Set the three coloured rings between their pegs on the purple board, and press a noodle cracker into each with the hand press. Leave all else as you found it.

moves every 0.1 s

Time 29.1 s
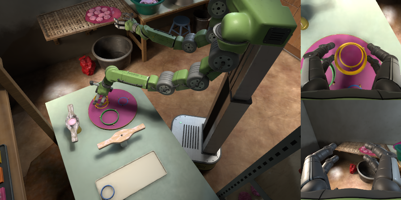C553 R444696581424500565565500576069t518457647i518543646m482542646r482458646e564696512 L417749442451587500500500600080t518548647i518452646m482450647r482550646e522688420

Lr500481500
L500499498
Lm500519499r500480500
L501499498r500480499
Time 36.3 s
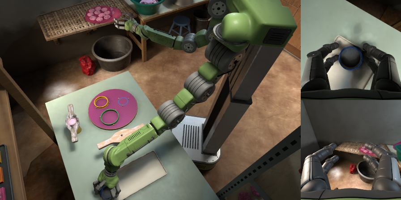C553 R444696581424500565565500576069t518457647i518543646m482542646r482458646e564696512 L446759303475586457414500551058t518537647i518463647m482460647r482539647e524685372

L501498501t500490499i500513498m500515498r500485498
L501485501t500501500i500499500m500503500r500497500
L501470500i500495501m500503500
L501471500m500504500
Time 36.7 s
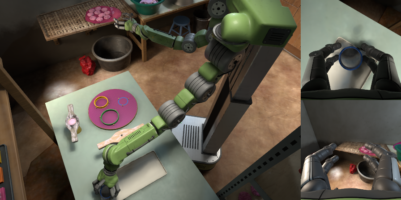C553 R444696581424500565565500576069t518457647i518543646m482542646r482458646e564696512 L445754303474586457414500551052t518534646i518467646m482460647r482539647e525685373

Lr500496500
Lm500505499
Lm500506499r500495500
hold
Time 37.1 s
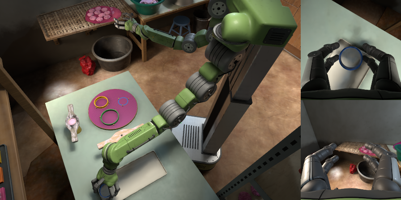C553 R444696581424500565565500576069t518457647i518543646m482542646r482458646e564696512 L446751303475586457414500551056t518536646i518464647m482461647r482539647e525685373

Lm500506499r500494499
L502498501r500493499
L502497502m500507500r500492499
hold
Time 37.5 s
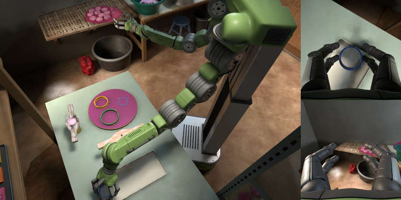C553 R444696581424500565565500576069t518457647i518543646m482542646r482458646e564696512 L446751303475586457414500551056t518536646i518464647m482461646r482539647e526686373

Lr500492499
Lm500508499r500491499
Lm500509499
L502491507500501500500r500491499
L502470522500502500500r500490499
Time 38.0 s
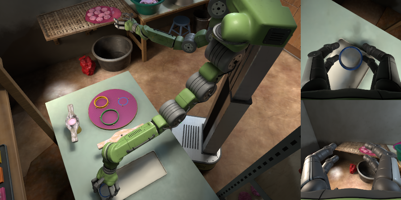C553 R444696581424500565565500576069t518457647i518543646m482542646r482458646e564696512 L446750304474586457414500551056t518536646i518464647m482461647r482539647e526686374

L503453536500503500500m500510499
L503446543500504500500r500489499
L504452546500504500500m500511498
L503461550500505500500r500489499e509505521
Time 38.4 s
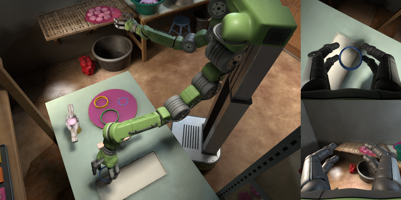C553 R444696581424500566566500576069t518457647i518543646m482542646r482458646e564696512 L447730320471586458417500556056t518536646i518464647m482461647r482538647e532689383

L503473554501506499500m500512498e509507522
L503483559501506499500r500488499
L504490563500506499500
L504495566500507500500m500512498r500487498
